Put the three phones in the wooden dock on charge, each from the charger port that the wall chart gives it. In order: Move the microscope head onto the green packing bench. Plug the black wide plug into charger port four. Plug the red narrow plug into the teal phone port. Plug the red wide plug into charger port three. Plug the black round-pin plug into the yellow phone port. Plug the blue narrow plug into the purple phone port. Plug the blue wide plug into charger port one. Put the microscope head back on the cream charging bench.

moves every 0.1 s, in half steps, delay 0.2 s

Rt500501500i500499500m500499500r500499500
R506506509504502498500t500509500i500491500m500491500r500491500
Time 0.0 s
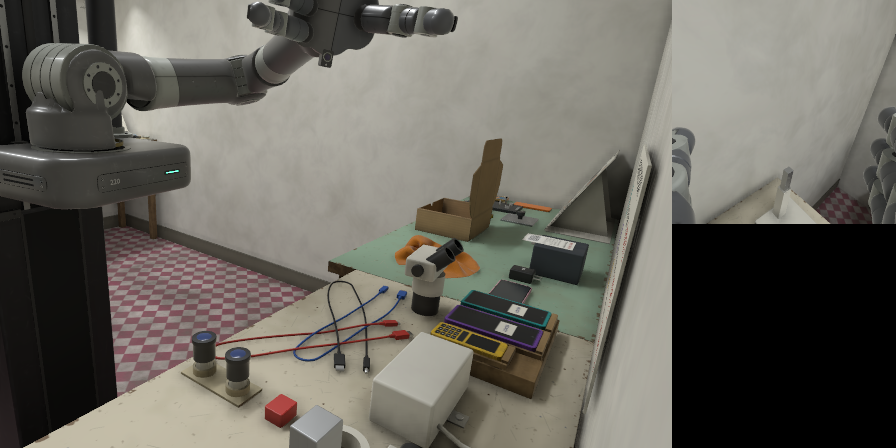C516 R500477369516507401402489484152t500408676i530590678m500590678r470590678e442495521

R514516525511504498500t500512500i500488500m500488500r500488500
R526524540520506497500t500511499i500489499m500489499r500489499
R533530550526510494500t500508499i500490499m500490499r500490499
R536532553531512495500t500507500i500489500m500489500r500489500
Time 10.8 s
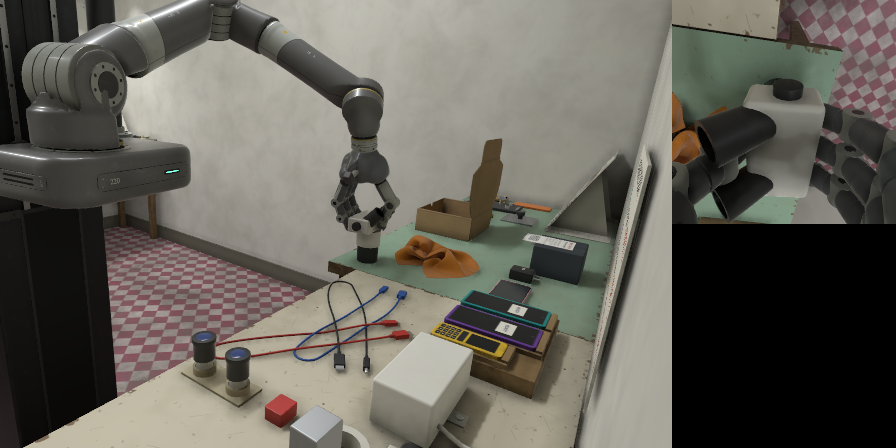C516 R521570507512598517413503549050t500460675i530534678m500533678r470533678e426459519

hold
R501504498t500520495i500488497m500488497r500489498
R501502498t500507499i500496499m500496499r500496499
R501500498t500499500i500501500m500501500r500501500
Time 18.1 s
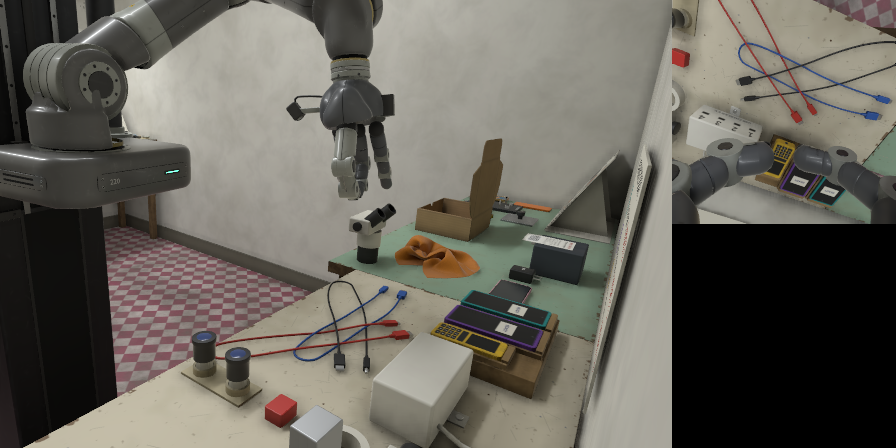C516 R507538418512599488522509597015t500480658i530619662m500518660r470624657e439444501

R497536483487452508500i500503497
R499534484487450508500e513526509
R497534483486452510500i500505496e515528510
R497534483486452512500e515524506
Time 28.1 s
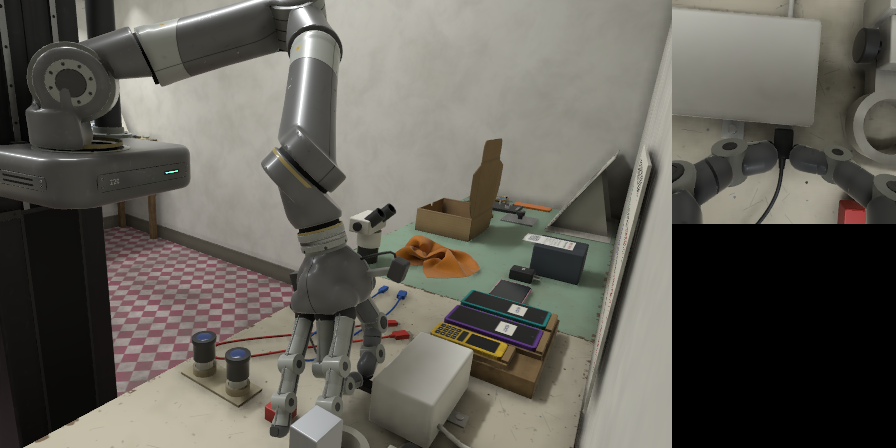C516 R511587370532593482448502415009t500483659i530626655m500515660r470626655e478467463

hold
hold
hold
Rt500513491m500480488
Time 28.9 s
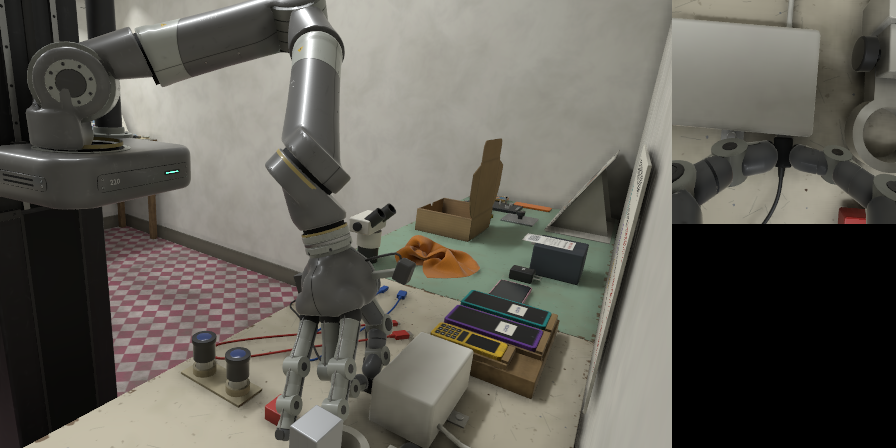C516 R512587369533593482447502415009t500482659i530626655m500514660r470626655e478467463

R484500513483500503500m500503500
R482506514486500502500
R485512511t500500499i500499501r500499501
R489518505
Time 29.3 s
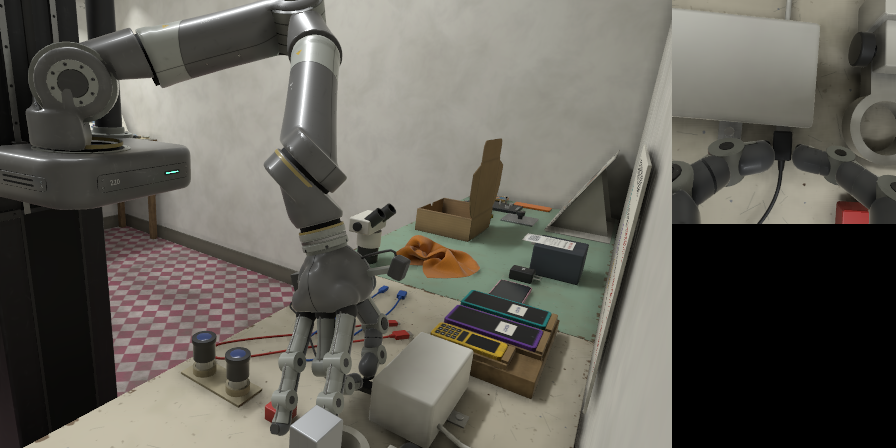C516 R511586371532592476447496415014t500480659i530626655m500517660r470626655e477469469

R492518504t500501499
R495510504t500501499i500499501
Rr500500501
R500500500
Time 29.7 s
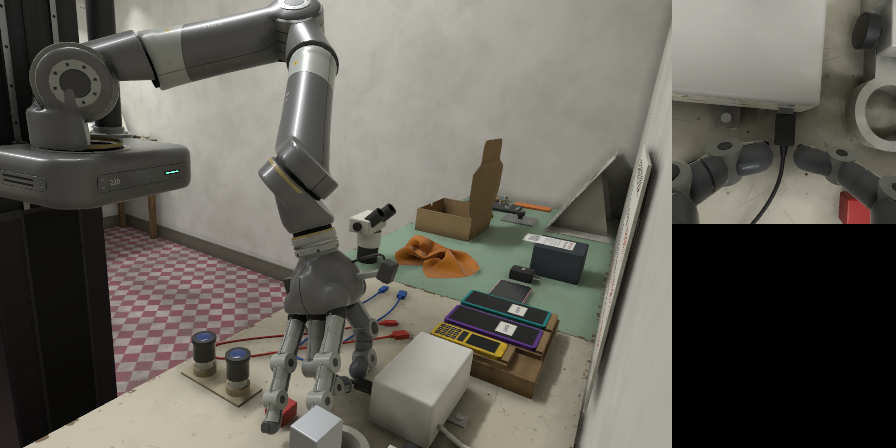C516 R508590372531591474447494415015t500479659i530626656m500518660r470625656e477471472

Rt500501500
Rt500504500m500495500
R501502498500498500500t500502499i500499501m500496498r500498501
R502504497500496500500t500507496i500496503m500488494r500496503
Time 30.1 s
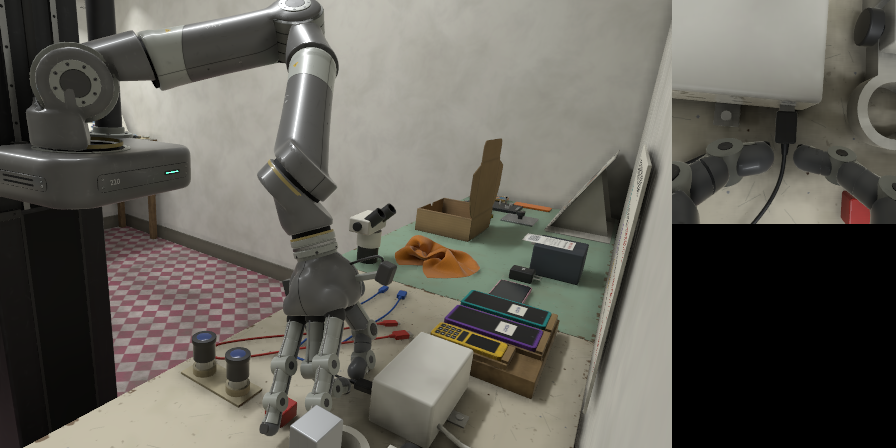C516 R508590373531591474447494415015t500480658i530625657m500518660r470625656e477472472

R503504495t500501499i500499500m500497499r500500499
R503500495t500505497i500498501m500492496r500497503
R505498496t500506497i500492506m500491496r500494505
R508498496i500492506r500492506
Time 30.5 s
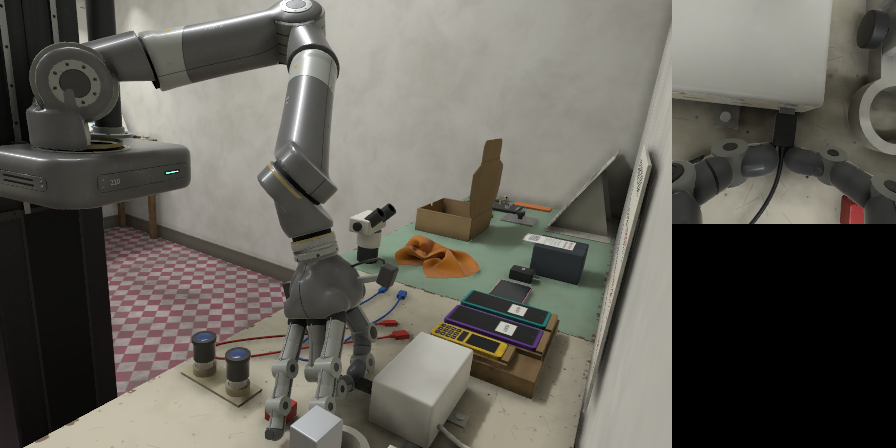C516 R508591372532591475449494414003t500484656i530622659m500510657r470622659e477472471

R509496494500502500500t500505498i500492506m500493497r500492506
R511494495500504500500t500504499i500492505m500494498r500492506
R513496495i500492505m500495499r500492505
R516496492500504500500t500503500i500492505m500496500r500492505
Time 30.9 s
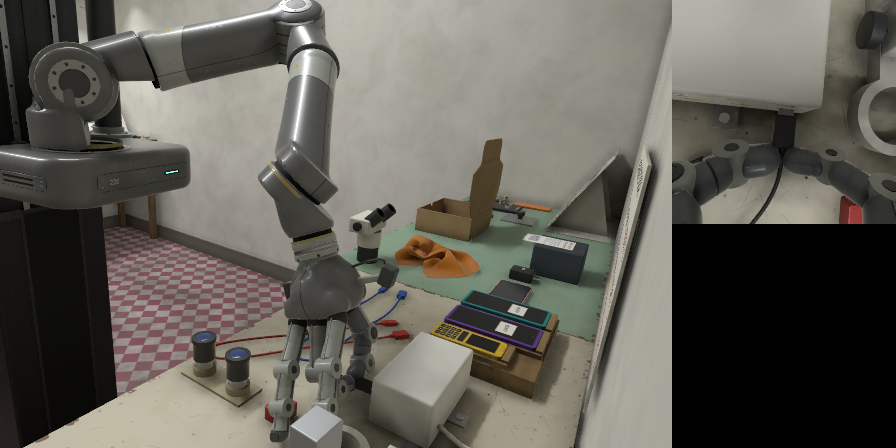C516 R508591372531591475449494414001t500485656i530615664m500509657r470615664e477472471

R517498490i500493504m500497500r500492505
R513498492t500502500i500494504m500498500r500492505
R515498493500500497500t500501500m500499500r500493504
R516498492i500499501m500500501r500499500
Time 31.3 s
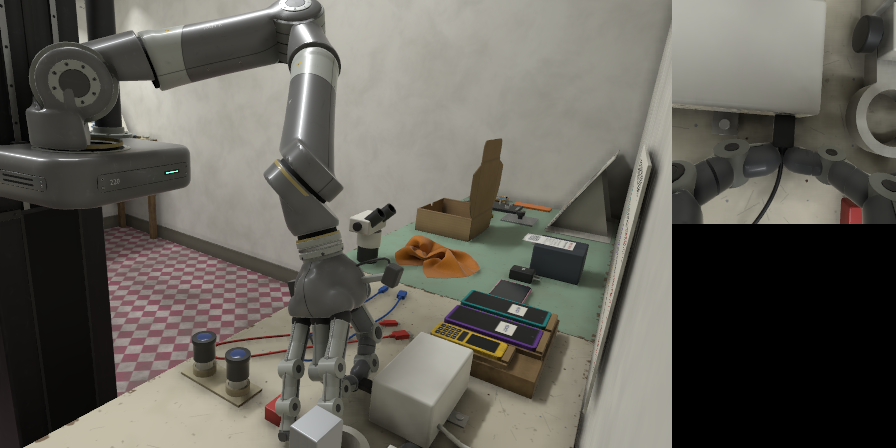C516 R509590371531592474447494416001t500485656i530606670m500509658r470606670e477472471

R516498492500500500500t500500501i500504498r500506497
Ri500508496r500510494
Ri500509495r500510494
Ri500507496
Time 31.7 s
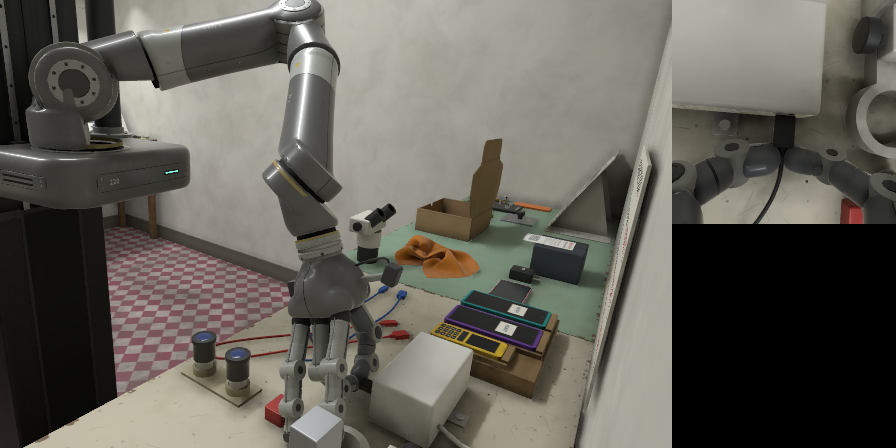C516 R509590371531591474447494416002t500485656i530603672m500510658r470602672e477472471

Ri500504497r500505497
R511498495t500499501i500505496m500502502r500505496
R507498497t500497501i500509493m500506502r500509493
R504498498t500495501i500511491m500508502r500511492
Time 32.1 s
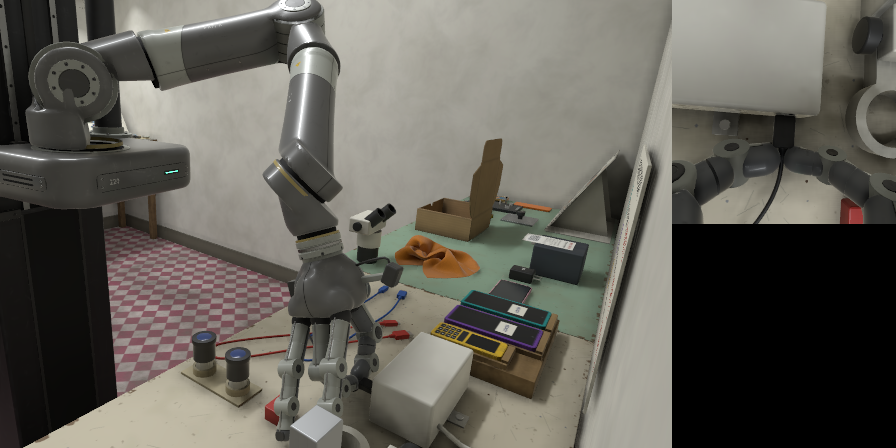C516 R509590371531591474447494416002t500485657i530613667m500510658r470612667e477472471

R503496500
R500482500t500496501m500506501r500505496e495492507
R499462502503502500500m500502501
R503448510508512496500t500499500
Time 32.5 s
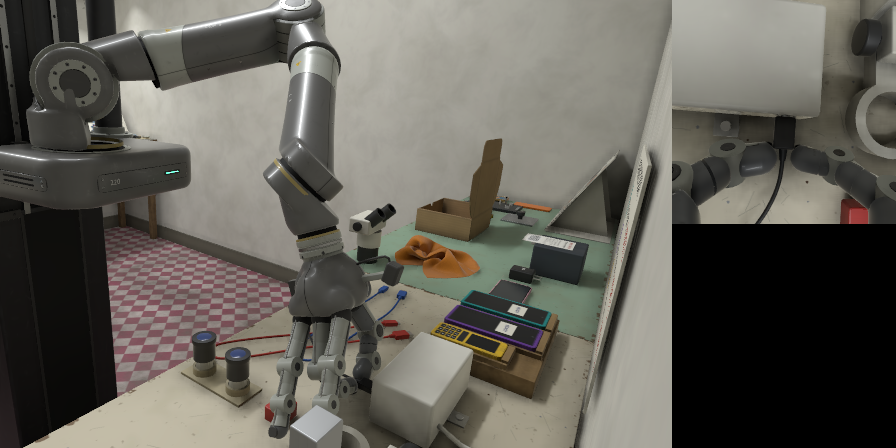C516 R510590371531591474447494416012t500481658i530623659m500517660r470623658e477471471

R506444516514524490500m500499500
R508454527521534488500
R509468536525540488500
R511480540525540488500
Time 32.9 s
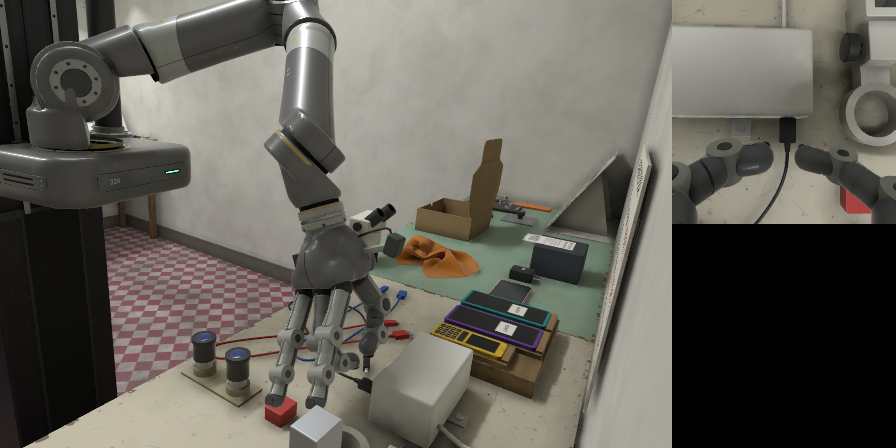C516 R510579373533591476439501421016t500479658i530624657m500519661r470625657e473462471

R511490540527540490500
R512496538529542491500
R512498535529542491500
R512500535527542492500e488478486
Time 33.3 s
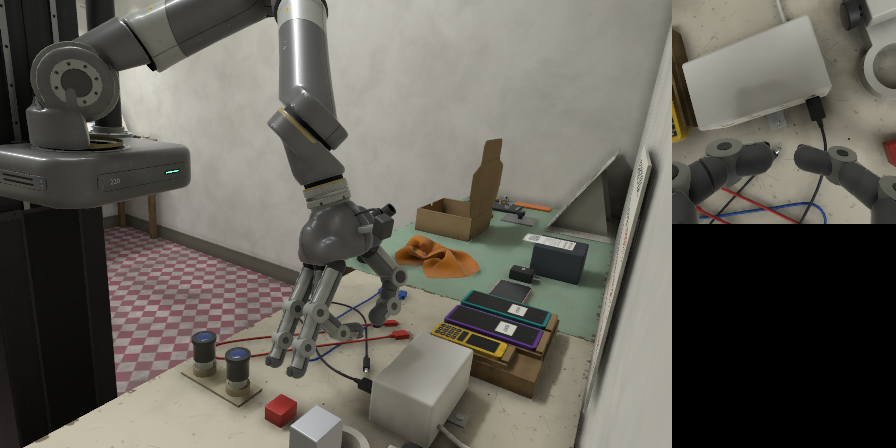C516 R513574382535592483418521446016t500479658i530624657m500518660r470625657e467450469

R511500537528542495500e489482487
R511500537528540495500e490480486
R510500534527540497500
R509500533527542500500
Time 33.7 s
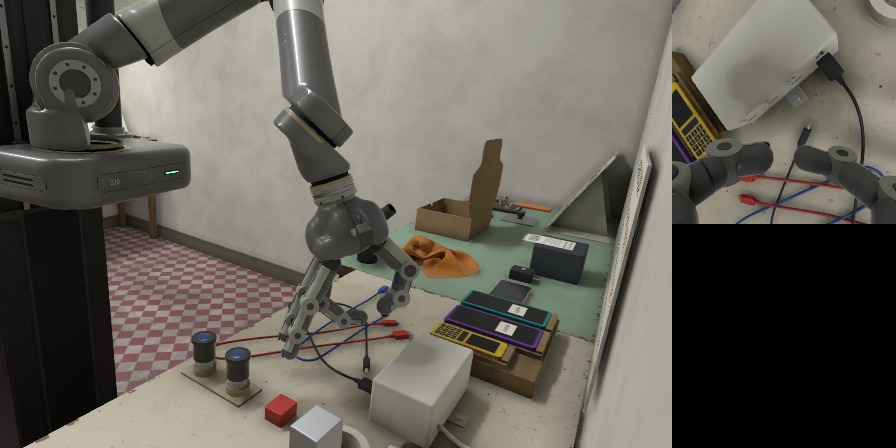C516 R516574391536593491408535482016t500479658i530624657m500518660r470625657e464444466

R510498534529542501500
R510498534529542501500
R511500532528542502500
R512500535527542504500
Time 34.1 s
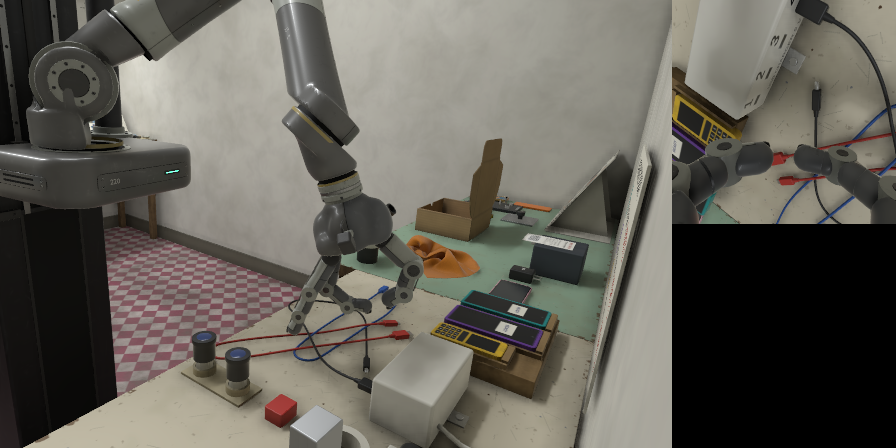C516 R518574399536593499409536520016t500479658i530624657m500518660r470625657e462440462

R511500537527542507500e497496498
R511500537526542508500
R514500539526542508500
R513500541525544510500
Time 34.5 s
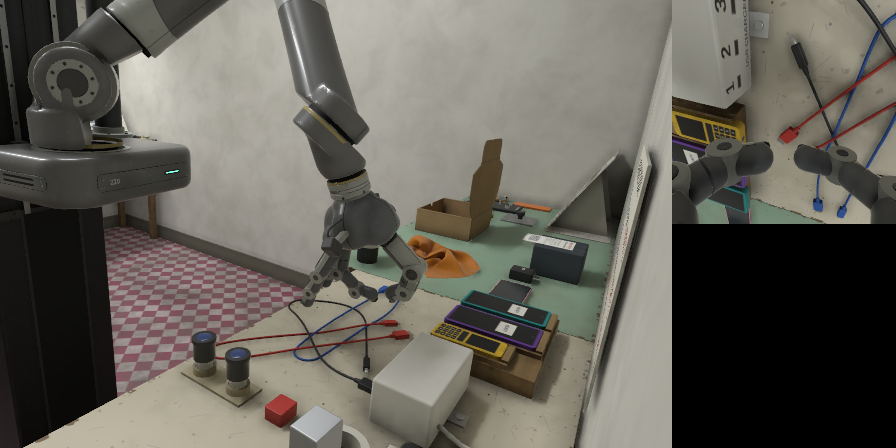C516 R521574406535593506421526556016t500479658i530624657m500518660r470625657e461438460

R512502542524544512500
R515508545524542512500
R514520546521540512500
R512532535516528509500
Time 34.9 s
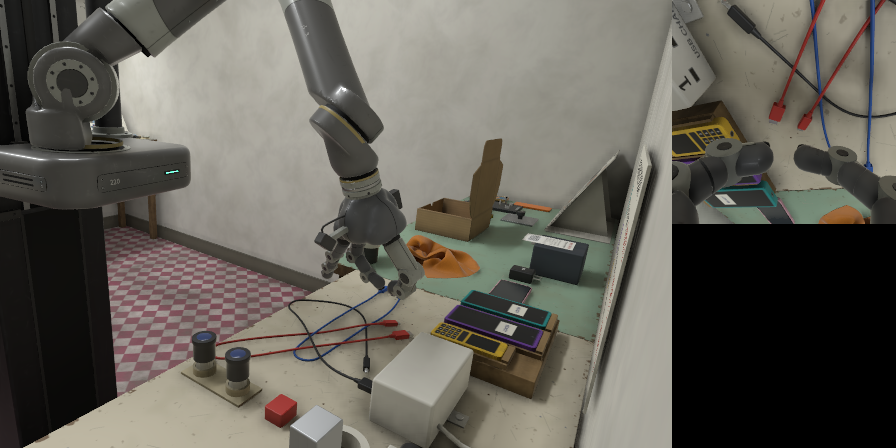C516 R524574416531594513444507583016t500479658i530624657m500518660r470625657e460437460

R505542523509514504500
R501540508503506502500
R502528501e517522504
R502514501
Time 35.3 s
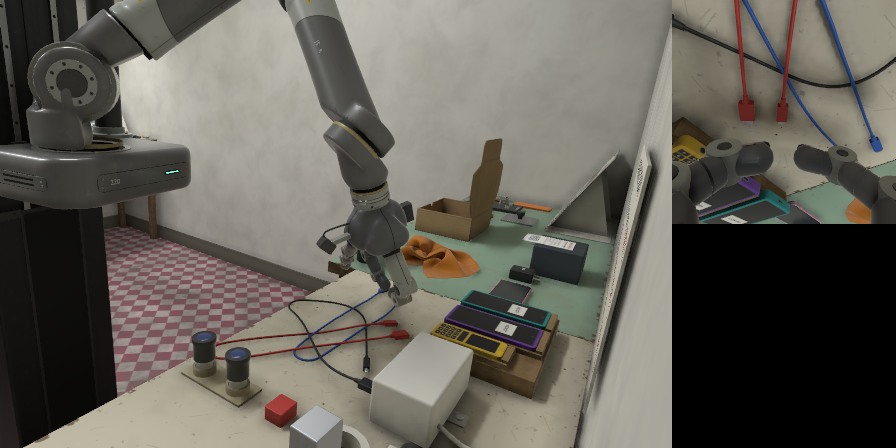C516 R526581424528594518464493593016t500479658i530624657m500518660r470625657e464442461

R499504502
hold
hold
R500514500
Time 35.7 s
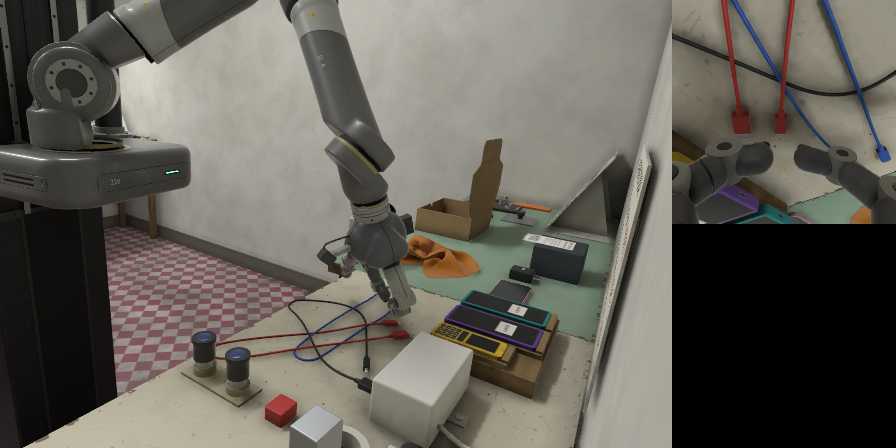C516 R526585424528594518465493593016t500479658i530624657m500518660r470625657e466445461

R498528499501500498500
R498532499
R500530497
R500524500
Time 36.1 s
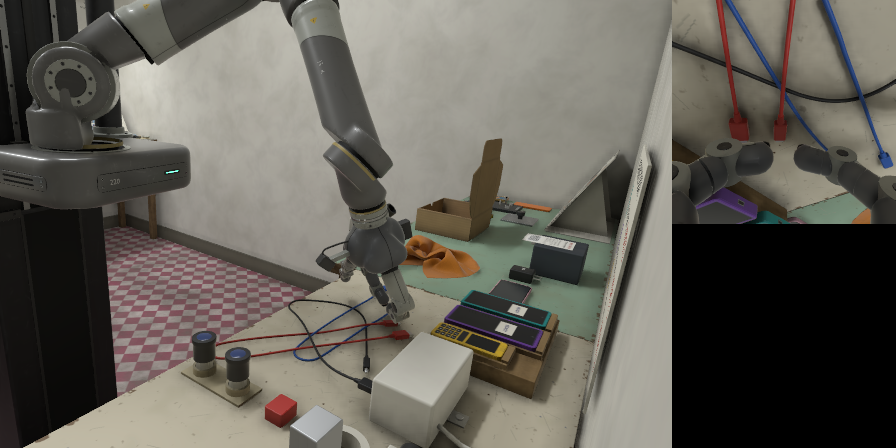C516 R526588424529594518464493593016t500479658i530624657m500518660r470625657e468447461

R500518500
hold
Rt500500501
hold
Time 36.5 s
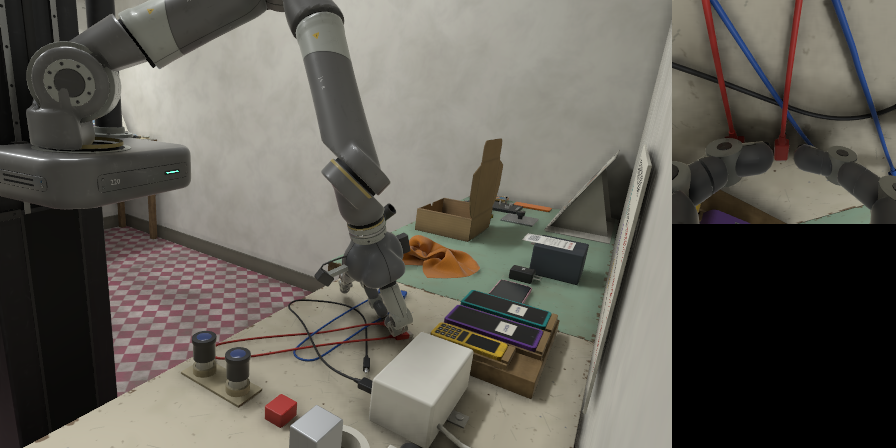C516 R526594424529594518464493593015t500480657i530624657m500518660r470625657e470450460

hold
R498502503498500499500
R497500505t500499502
R496500509498500499500
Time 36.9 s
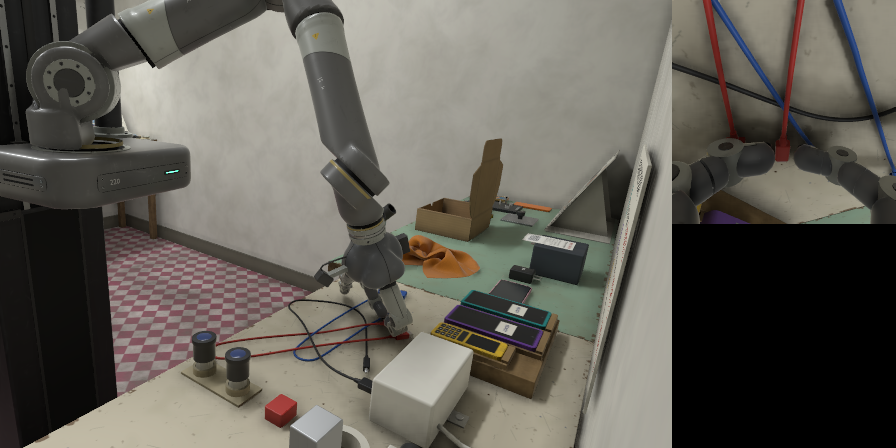C516 R526594424529594518464493593014t500480657i530624657m500518660r470625657e470450460

R497502508
R497502508
R498502506
hold
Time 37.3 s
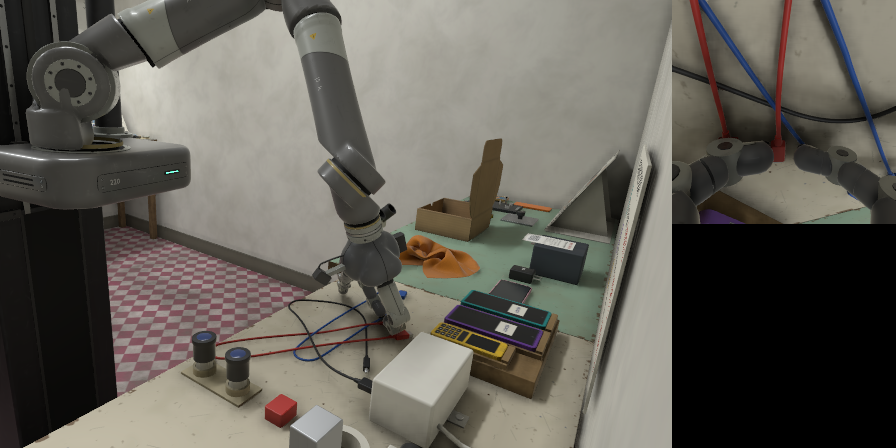C516 R526594426530594516464495593015t500479659i530624657m500518660r470625657e469450462

R499502502
Rt500501500
hold
Rt500505499m500495500
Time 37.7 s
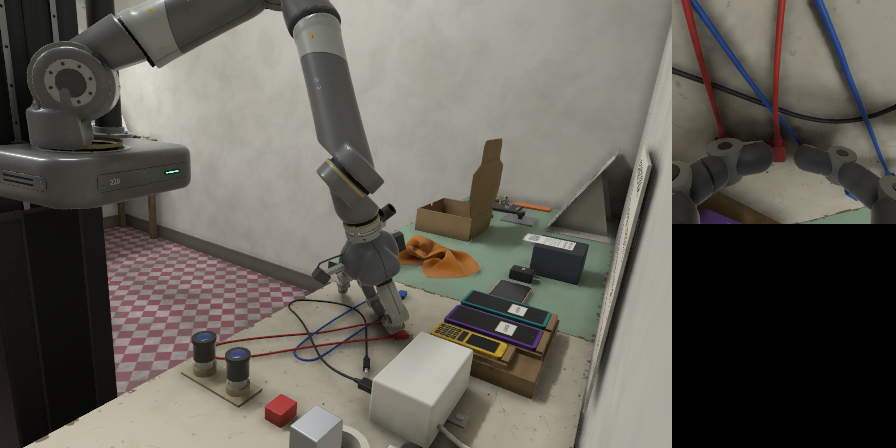C516 R525594426530594516464495593016t500479659i530624657m500518660r470625657e469449462

Rt500506499
Rm500495500
Rt500504500m500495500
Rt500504500m500495500
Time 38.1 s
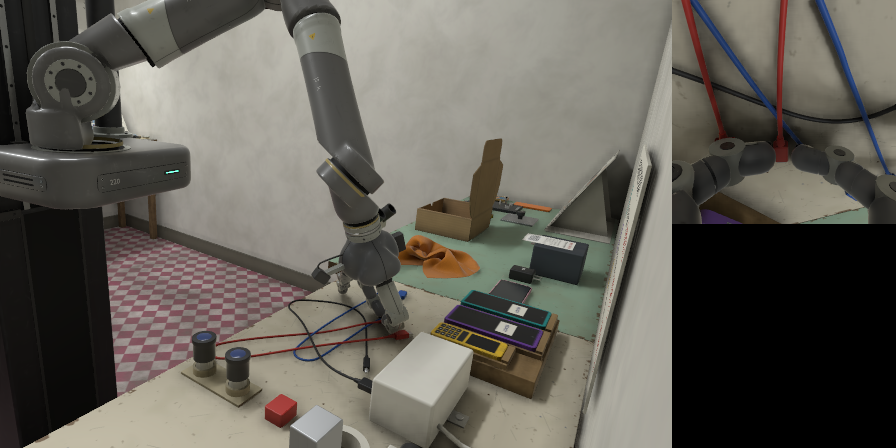C516 R525594426530594516464495593010t500482658i530624657m500515660r470625657e469449462

Rt500501498m500495497r500499501
Rt500507495i500494505m500486491r500495504
Rt500513491i500493506m500478484r500493506
Rt500515490i500492506m500476483r500493506
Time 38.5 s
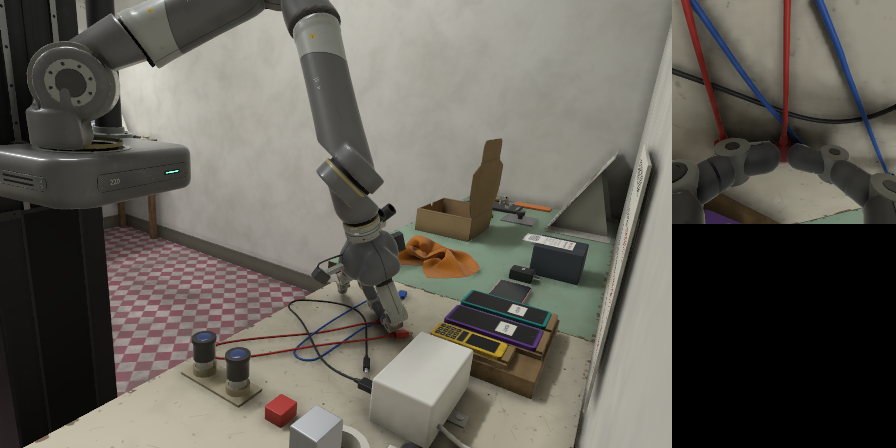C516 R525594426530594516464495593005t500484659i530624657m500513661r470625657e469449462

Rt500517489i500492506m500474482r500492506
Ri500492506r500492506
Ri500492505r500492506
Ri500492505r500492505
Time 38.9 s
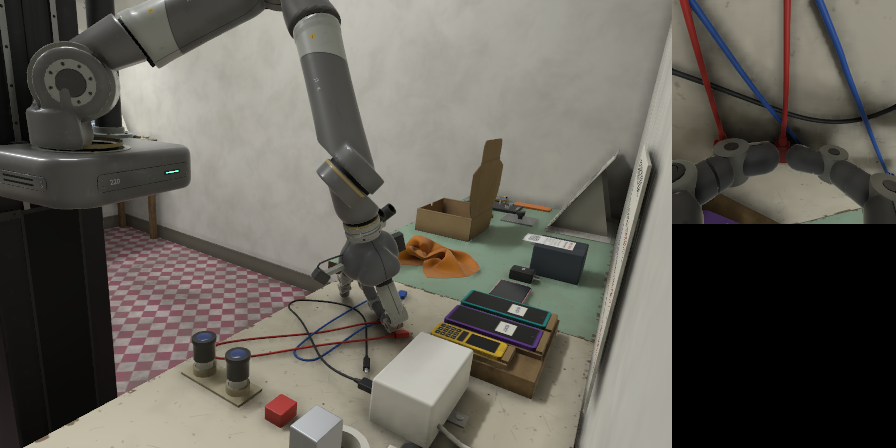C516 R525594426530594516464495593005t500484658i530617663m500512660r470617664e469449462

Ri500492505m500475483r500492505
Ri500492505r500494504
Ri500507495r500509494
Ri500514489r500514490
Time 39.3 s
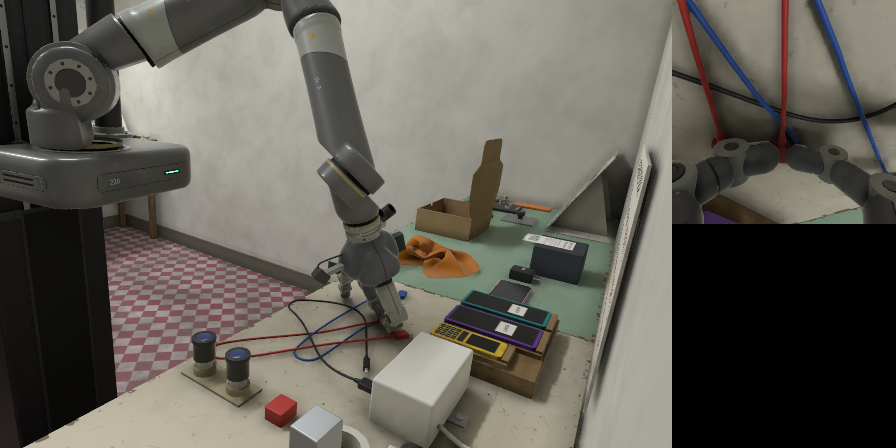C516 R525594427530594517464494593004t500484659i530613665m500512660r470607671e469449462

Rr500512491
Ri500511490r500511491
Ri500504496r500510492
Ri500500499
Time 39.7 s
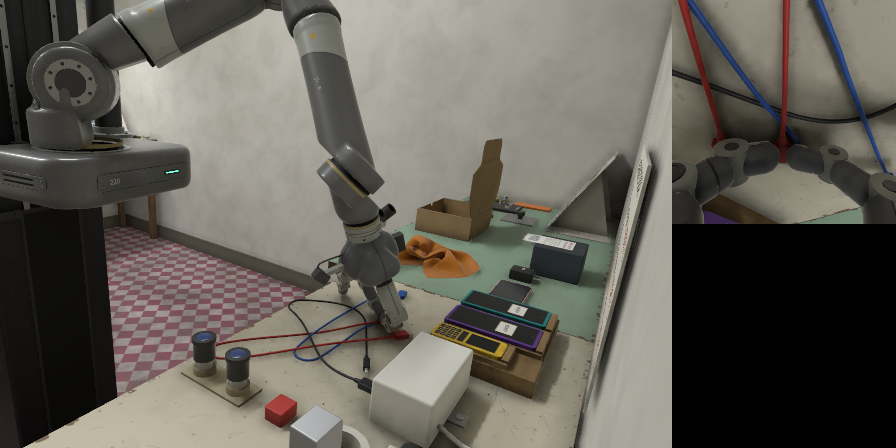C516 R525594427530594517464494593004t500484659i530624657m500512660r470617664e469449462

Ri500498502
hold
hold
hold
R501482498
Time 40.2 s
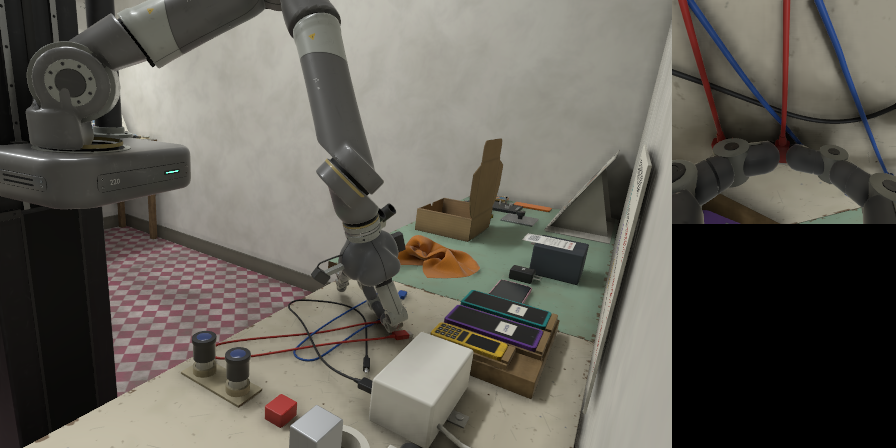C516 R525594427530594517464495593004t500484659i530627655m500512660r470626656e469449462

R501462498499502502500
R502444501500512500500e467462516
R501436506498522499500
R508440513497530498500
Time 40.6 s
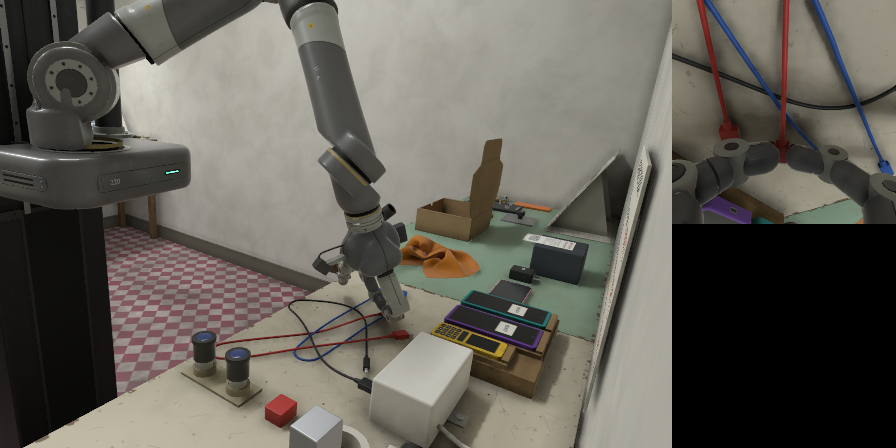C516 R525588426530594516466495594004t500484659i530626655m500512660r470626656e467446462

R518452520497534498500
R525468527496534499500
R531480532496534499500
R532490535496534499500
